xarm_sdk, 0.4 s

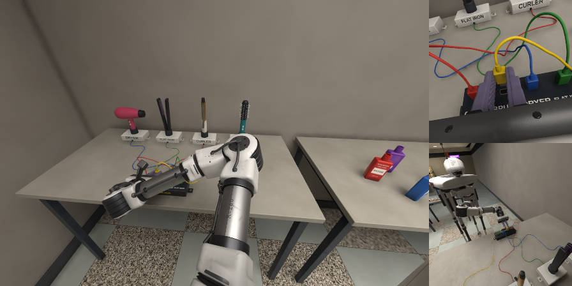R 777 9 92, 81 -43 -41, -47 -88 1, 17. Base. Camera 252 -35 552, 77 -32 -55, -39 -92 0
arm.set_servo_cartesian([777.3, 8.8, 91.7, 179.0, -65.9, -26.9])
arm.set_gripper_position(130)
base.move(0.0, 0.0, 0.0)

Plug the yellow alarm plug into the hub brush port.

arm.set_servo_cartesian([774.8, 14.0, 75.9, 178.9, -66.0, -26.9])
arm.set_gripper_position(0)
base.move(0.2, 0.1, 0.0)
